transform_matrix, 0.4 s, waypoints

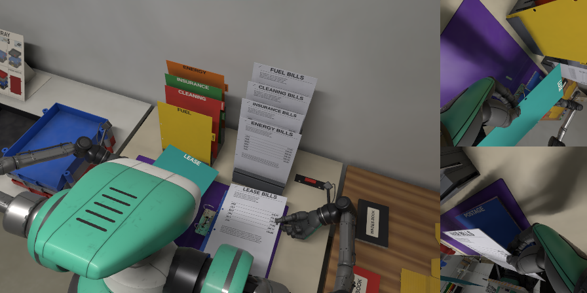R 404 -278 96, -40 92 4, -7 1 -100, 0, tips 15 40 124, 25 50 125, 7 52 125, -10 42 56, -20 37 55. L 368 189 179, -12 -99 3, -37 7 93, 0, tips 16 -42 123, 19 -54 125, 5 -50 123, -10 -40 61, -20 -37 56. Base. Camera -153 -252 1137, 59 20 -78, 35 -94 2
right matrix: 0.915 -0.075 -0.397 0.404 0.399 0.010 0.917 -0.278 -0.064 -0.997 0.039 0.096; gripper: 0.000; thumb: 0.015 0.040 0.124; index: 0.025 0.050 0.125; middle: 0.007 0.052 0.125; ring: -0.010 0.042 0.056; little: -0.020 0.037 0.055
left matrix: 0.921 -0.371 -0.117 0.368 -0.097 0.073 -0.993 0.189 0.376 0.926 0.031 0.179; gripper: 0.000; thumb: 0.016 -0.042 0.123; index: 0.019 -0.054 0.125; middle: 0.005 -0.050 0.123; ring: -0.010 -0.040 0.061; little: -0.020 -0.037 0.056
base: 0.000 0.000 0.000

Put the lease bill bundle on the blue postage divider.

right matrix: 0.916 -0.119 -0.382 0.404 0.379 -0.047 0.924 -0.261 -0.128 -0.992 0.002 0.088; thumb: 0.019 0.070 0.109; index: 0.020 0.037 0.118; middle: 0.005 0.037 0.116; little: -0.020 0.037 0.056
left matrix: 0.909 -0.406 -0.091 0.368 -0.067 0.072 -0.995 0.151 0.411 0.911 0.038 0.179; thumb: 0.019 -0.070 0.108; index: 0.020 -0.038 0.118; middle: 0.005 -0.039 0.117; ring: -0.010 -0.041 0.062; little: -0.019 -0.037 0.056
